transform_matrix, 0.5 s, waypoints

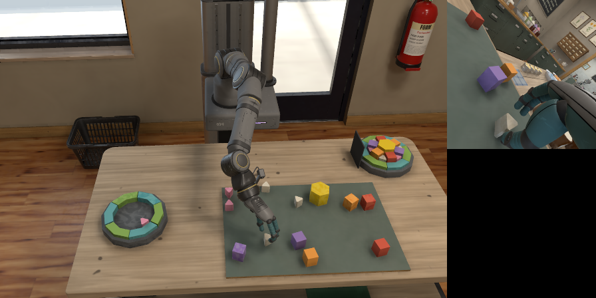R 720 73 50, 18 11 -98, 84 50 20, 36, tips 13 15 105, 20 64 106, 6 64 106. Base. Camera 1418 -65 974, -75 2 -66, 4 100 -1
matrix: -0.514 0.839 0.175 0.720 0.858 0.503 0.105 0.073 0.000 0.205 -0.979 0.050; gripper: 0.036; thumb: 0.013 0.015 0.105; index: 0.020 0.064 0.106; middle: 0.006 0.064 0.106
base: 0.000 0.000 0.000

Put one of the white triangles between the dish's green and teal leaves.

matrix: -0.518 0.837 0.179 0.720 0.855 0.506 0.110 0.073 0.002 0.210 -0.978 0.038; gripper: 0.037; thumb: 0.013 0.014 0.105
base: 0.000 0.001 0.000
